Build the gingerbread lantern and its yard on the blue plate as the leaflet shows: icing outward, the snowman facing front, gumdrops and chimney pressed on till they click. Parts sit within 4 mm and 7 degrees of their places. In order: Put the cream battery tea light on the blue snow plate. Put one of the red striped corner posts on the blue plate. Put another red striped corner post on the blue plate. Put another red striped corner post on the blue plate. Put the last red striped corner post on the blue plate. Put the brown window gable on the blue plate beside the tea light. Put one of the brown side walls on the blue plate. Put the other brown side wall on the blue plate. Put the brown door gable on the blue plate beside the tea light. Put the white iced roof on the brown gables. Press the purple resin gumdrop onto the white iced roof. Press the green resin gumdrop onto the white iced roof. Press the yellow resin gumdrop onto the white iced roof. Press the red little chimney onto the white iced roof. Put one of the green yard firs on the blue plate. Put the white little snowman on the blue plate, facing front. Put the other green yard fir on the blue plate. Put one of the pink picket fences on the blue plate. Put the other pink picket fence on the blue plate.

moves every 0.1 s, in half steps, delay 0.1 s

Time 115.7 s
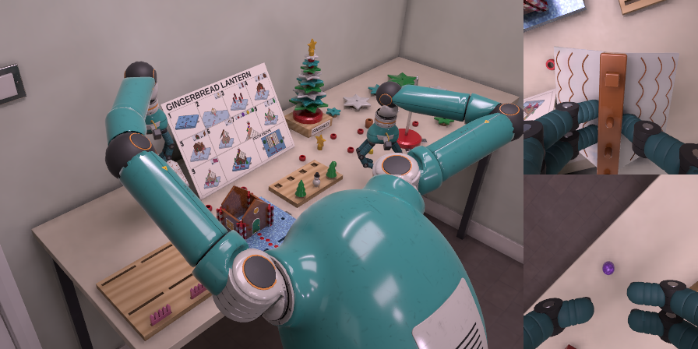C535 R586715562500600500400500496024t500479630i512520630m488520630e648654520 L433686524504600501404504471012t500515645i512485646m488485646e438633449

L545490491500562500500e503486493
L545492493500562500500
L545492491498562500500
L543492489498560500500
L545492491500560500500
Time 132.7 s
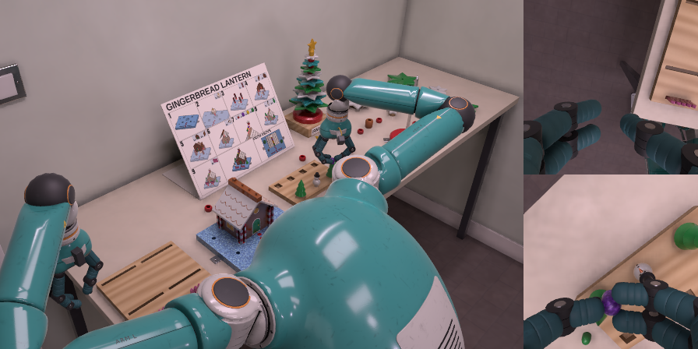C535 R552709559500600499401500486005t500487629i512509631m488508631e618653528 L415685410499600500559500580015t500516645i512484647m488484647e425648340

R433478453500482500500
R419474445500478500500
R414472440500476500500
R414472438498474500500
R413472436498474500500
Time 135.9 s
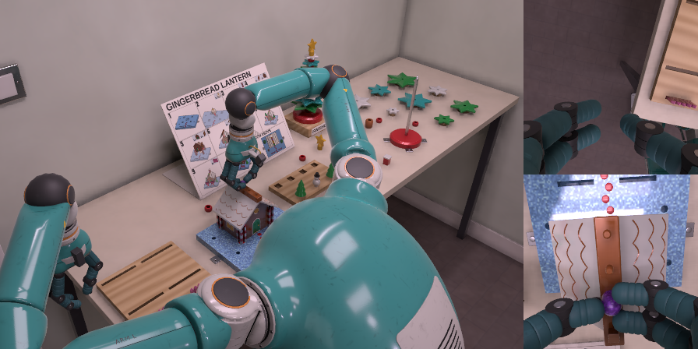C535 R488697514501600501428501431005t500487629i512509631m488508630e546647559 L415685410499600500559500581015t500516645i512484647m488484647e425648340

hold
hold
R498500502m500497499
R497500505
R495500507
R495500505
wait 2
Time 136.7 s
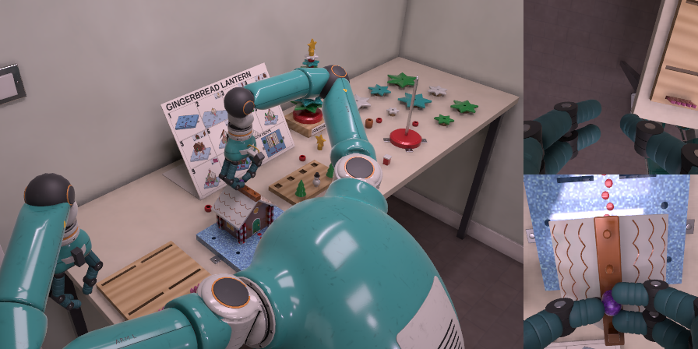C535 R487697516501600501428501431005t500487629i512509631m488508631e546647560 L415685410499600500559500581015t500516645i512484647m488484647e425648340

R502500500
R504500497
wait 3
Rt500502499i500498499m500498499
Rt500499500i500502499m500502499
Rt500497501i500505500m500506500
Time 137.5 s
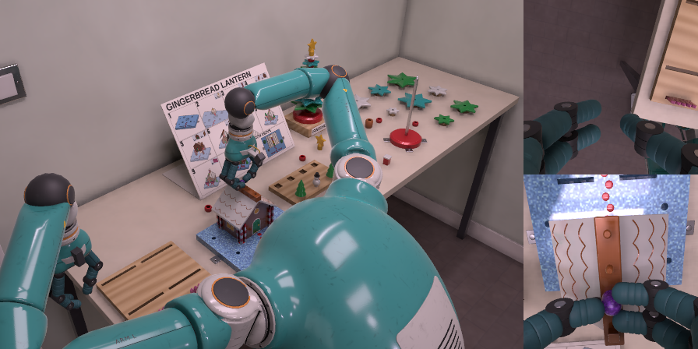C535 R487697515501600501428501431005t500487629i512509631m488509631e546647560 L415685410499600500559500581015t500516645i512484647m488484647e425648340

Rt500496501i500506500m500507500
Ri500505500
hold
hold
hold
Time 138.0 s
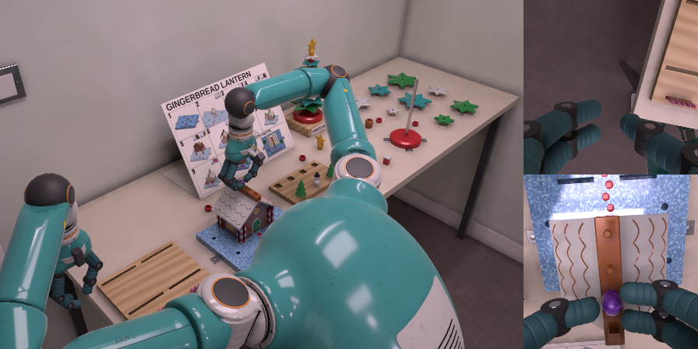C535 R487697515501600501428501431016t500483630i512516631m488516631e546647560 L415685410499600500559500581015t500516645i512484647m488484647e425648340

R500498500
R500494500
R502480500
R502460502
R516456517500510500500t500496500i500504500m500504500
R538470543500524500500
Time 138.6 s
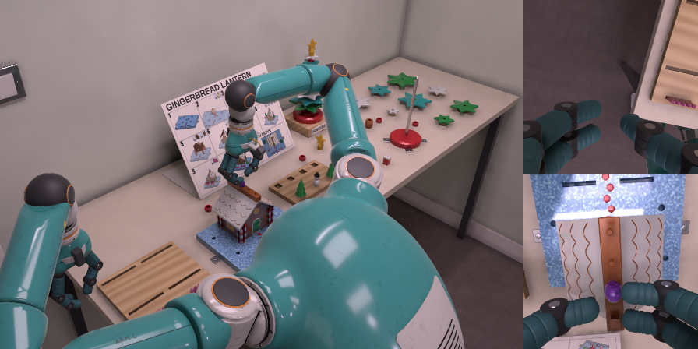C535 R488691516501600501427501431016t500483630i512516631m488516631e546645559 L415685410499600500559500581015t500516645i512484647m488484647e425648340

R556492564500536500500
R566516572500542500500m500502500
R568530572500542500500i500501500
R568534574500542498500
R566534574500544500500
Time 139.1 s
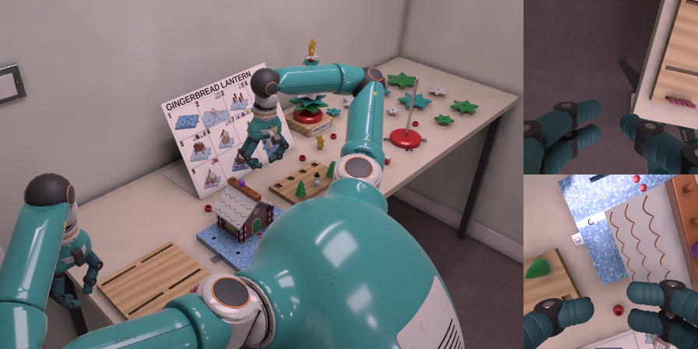C535 R506694535501600500407500464024t500479630i512520631m488520631e575649557 L415685410499600500559500581015t500516645i512484647m488484647e425648340

R566534572500542500500
R568534574502542500500
R569532576502542500500
R566532574500542500500e566508462
R566534574500542500500
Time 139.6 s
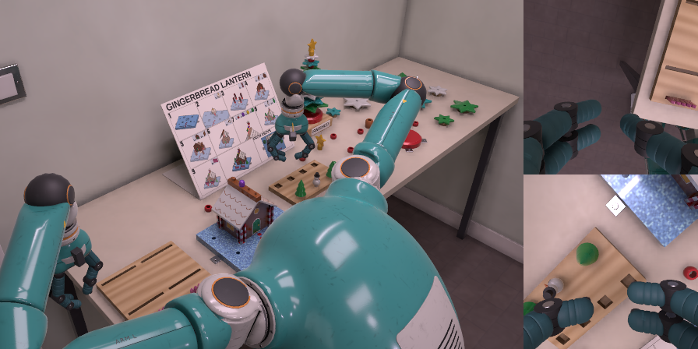C535 R524703554500600499400500503024t500479630i512520631m488520631e598650547 L415685410499600500559500581015t500516645i512484647m488484647e425648339

R566534574500544500500
R568534574502544498500
R566532574502542500500
R566532574502542500500
R569532576502542500500
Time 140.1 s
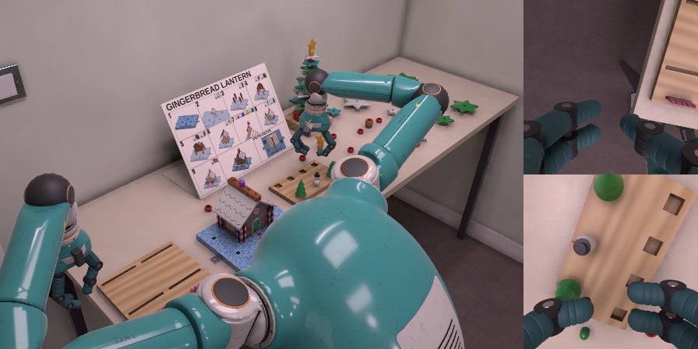C535 R542712574500600499409501542024t500479630i512520631m488520631e607650539 L415685410499600500559500581015t500516645i512484647m488484647e425648339

R566534574500542500500e512504489
R564536571500540500500
R558540564502538500500
R545544548502528500500
R524548526502516500500
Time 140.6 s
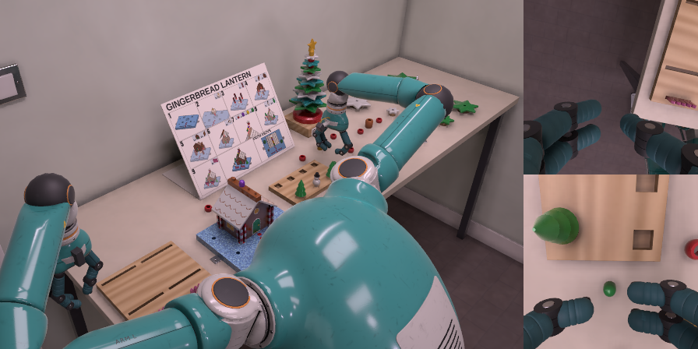C535 R558722592500600499429501570024t500479630i512520631m488520631e608650538 L415685410499600500559500581015t500516645i512484647m488484647e425648340

R508540511
hold
R500504500
hold
hold
R501514496
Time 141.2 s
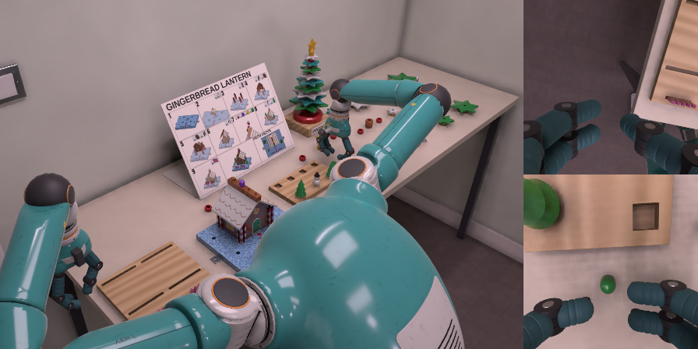C535 R560727593500600500431500572024t500479630i512520631m488520631e607650539 L415685410499600500559500581015t500516645i512484647m488484647e425648340

R502528491
R501532494
R500530498
R500518500
hold
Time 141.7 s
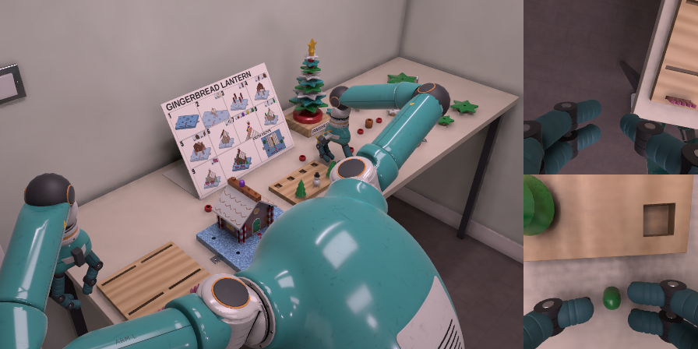C535 R560734592500600500431500572024t500479630i512520631m488520631e607650540 L415685410499600500559500581015t500516645i512484647m488484647e425648340

R500500500
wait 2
R500502500
hold
R500504500
Rt500505500i500496500m500496500
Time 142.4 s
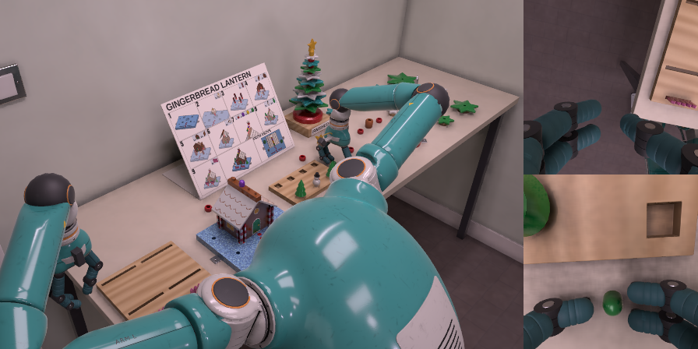C535 R560735592500600500431500572024t500479630i512520631m488520631e606650540 L415685410499600500559500581015t500516645i512484647m488484647e425648340

R500502500t500506500i500495500m500495500
Ri500495500m500495500
Rt500503500i500495500m500495500
Rt500503500i500495500m500495500
Ri500495500m500495500
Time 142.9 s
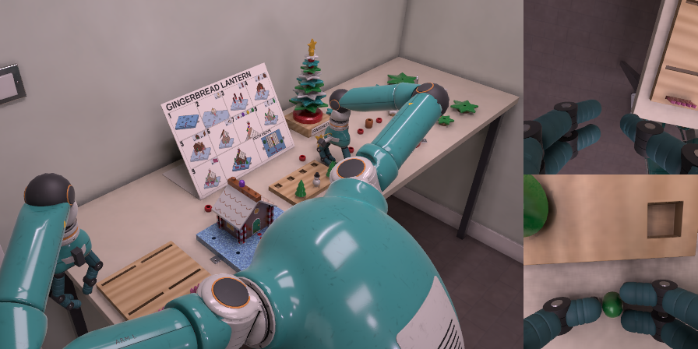C535 R560735592500600500431500572011t500485630i512513631m488513631e606650540 L415685410499600500559500581015t500516645i512484647m488484647e425648340

Rt500503500i500495500m500495500
Rt500504500i500495500m500495500
R500502500t500499500i500495500m500500499
Rt500501499i500499499m500498499
R502504500t500503497i500498498m500497498
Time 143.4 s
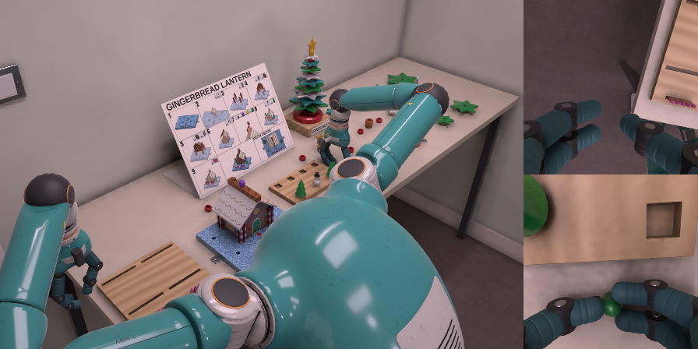C535 R560735592500600500431500572006t500486630i512508631m488510631e606650540 L415685410499600500559500581015t500516645i512484647m488484647e425648340

R502504500t500504497
Rt500503498
hold
Ri500497498m500496498
R500504500t500504498
hold
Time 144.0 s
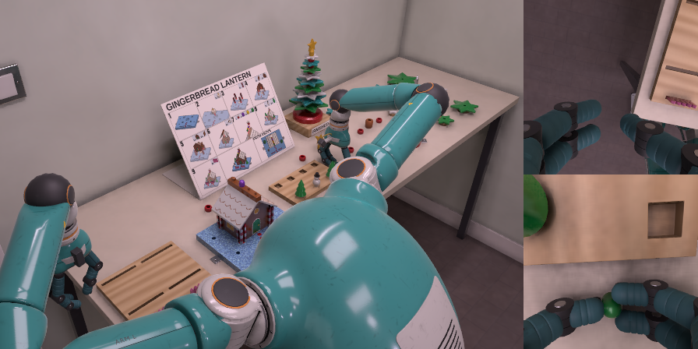C535 R560735592500600500431500572006t500487629i512509630m488510631e606650540 L415685410499600500559500581015t500516645i512484647m488484647e425648340

hold
R500476500
R497448496500498500500
R489426484500492500500t500502500i500498499m500497499
R477416466500482500500
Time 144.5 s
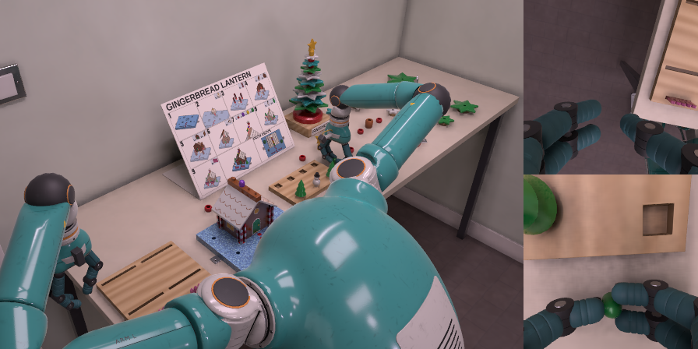C535 R559728591500600500430500571006t500487629i512509631m488510631e608649538 L415685410499600500559500581015t500516645i512484647m488484647e425648340

R462426447500472500500t500502499
R449444431498464500500t500503499i500497498e509502492
R441460420498458500500m500496498e504506499
R440468416500456500500e497506505
R442472416500456498500
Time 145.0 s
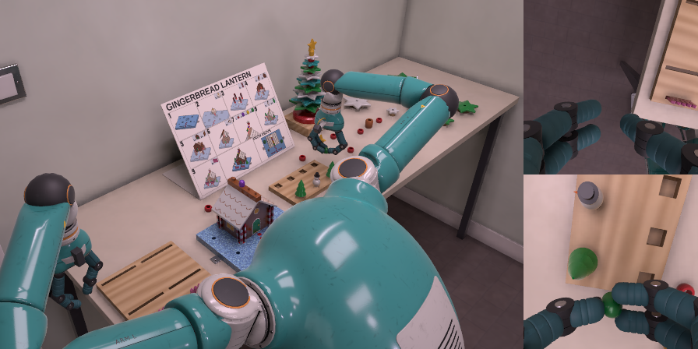C535 R547712574500600500412500547006t500487629i512509631m488510631e610649536 L415685410499600500559500581015t500516645i512484647m488484647e425648340

R440472416498458500500
R438472417498458500500
R440472416498456500500
R439472415498456500500
R439472415498456500500
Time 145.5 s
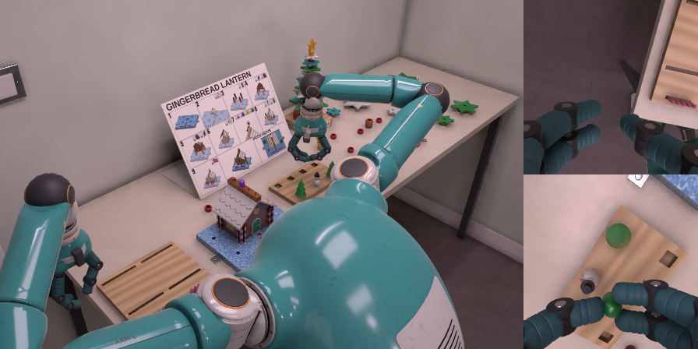C535 R532705554500600500401500512005t500487629i512509631m488510631e605649541 L415685410499600500559500581015t500516645i512484647m488484647e425648340

R440472416498456500500
R438472417498456500500
R440472416498456500500
R440472416498456500500e394490542
R440472416500456500500
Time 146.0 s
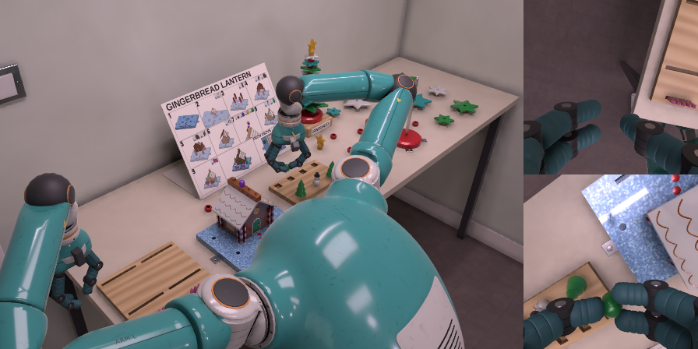C535 R514696529500600500406500467005t500487629i512509631m488510631e580649556 L415685410499600500559500581015t500516645i512484647m488484647e425648340

R440470416500458500500t500502499
R440472416498458500500
R446478425498462500500
R462502447498472500500
R477522470498484500500m500497498
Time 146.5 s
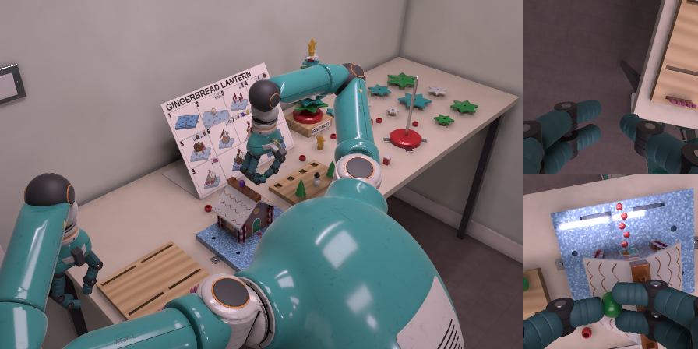C535 R499690508500600501424501435006t500487629i512509631m488510631e550645559 L415685410499600500559500581015t500516645i512484647m488484647e425648340

R491520488
Rt500502500
hold
hold
R498502500
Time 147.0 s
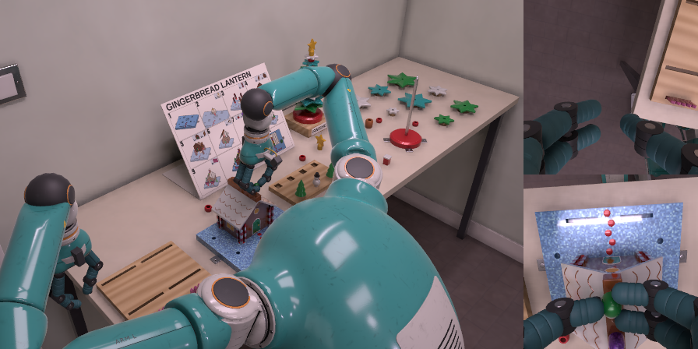C535 R497693506500600500427500431006t500487630i512509631m488510631e547646559 L415685410499600500559500581015t500516645i512484647m488484647e425648340

R496506501500498500500
R496508499
R498508498
R500510500
R500510502
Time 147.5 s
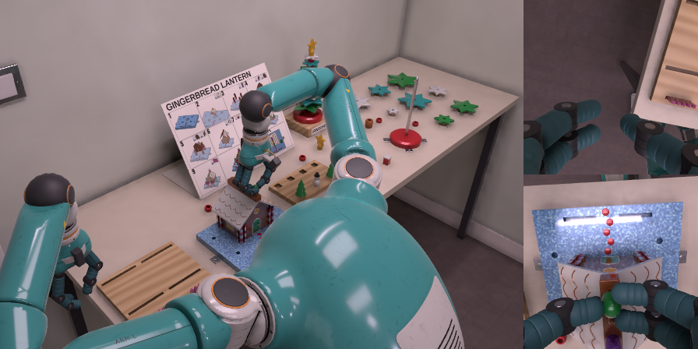C535 R496695505500600500428500431006t500487630i512509630m488510631e546647559 L415685410499600500559500581015t500516645i512484647m488484647e425648340

R500510502e504498499
R500510500
R500508498
R500510500
R500508500
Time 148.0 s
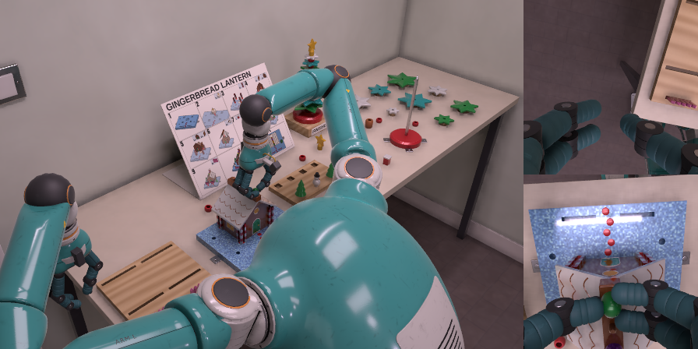C535 R496697506500600500428500431006t500487630i512509630m488510631e547647560 L415685410499600500559500581015t500516645i512484647m488484647e425648340

hold
Rt500503498i500498499m500497498
hold
Rm500496498
R502504500
R505502497
R507502494
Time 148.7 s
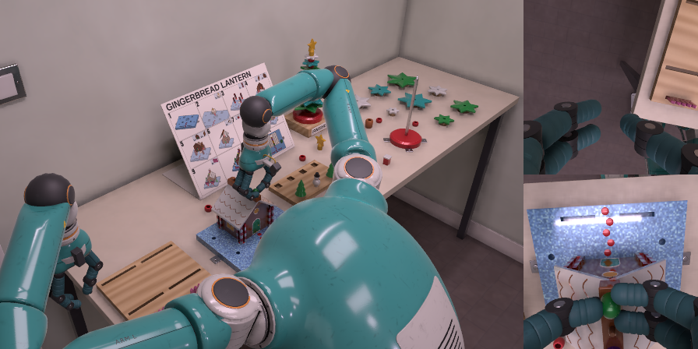C535 R496697505500600500428500431006t500486629i512508630m488510630e547647560 L415685410499600500559500581015t500516645i512484647m488484647e425648340

R507502494
R505502495500500498500
hold
R500502500
R499502504
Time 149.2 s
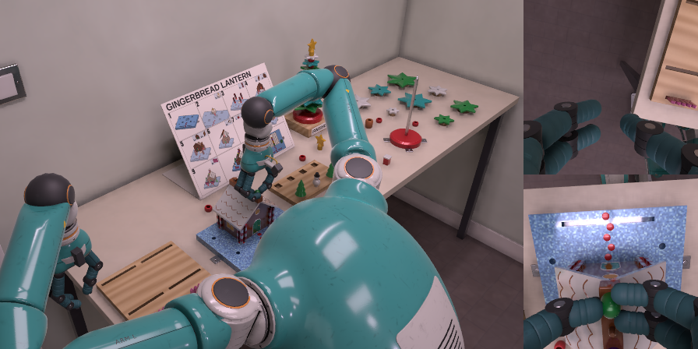C535 R497697504501600500428500431006t500486629i512508630m488510630e547647560 L415685410499600500559500581015t500516645i512484647m488484647e425648340

R497502505
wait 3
Rt500502499i500499499m500498499
Rt500501500i500499500m500499500
Rt500498500i500502500m500502500
Rt500497500i500503500m500503500
Rt500496500i500505500m500505500
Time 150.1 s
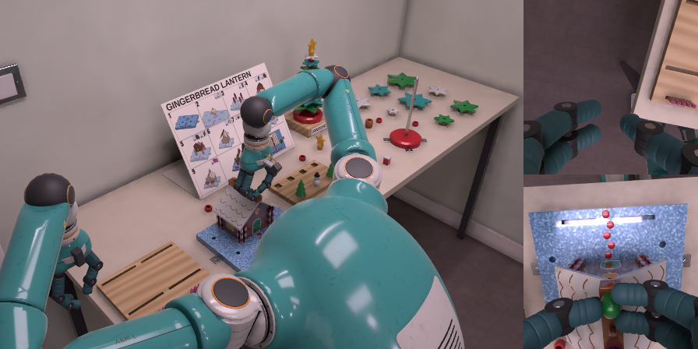C535 R497697505501600500428500431008t500485629i512509630m488511630e547647560 L415685410499600500559500581015t500516645i512484647m488484647e425648340

R500500500t500496500
Rt500499500i500504500m500503500
Ri500503501m500502500
hold
hold
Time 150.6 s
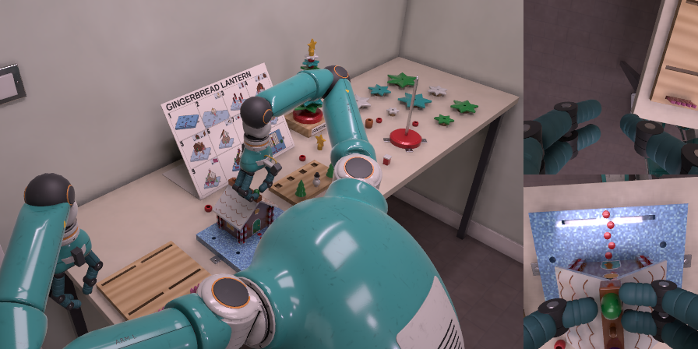C535 R497698505501600500428500431016t500482629i512515631m488516630e547647560 L415685410499600500559500581015t500516645i512484647m488484647e425648340

R500498500i500501500
R500494500
R500480502
R503460504
R516456519t500497500i500504500m500504500
R540470545
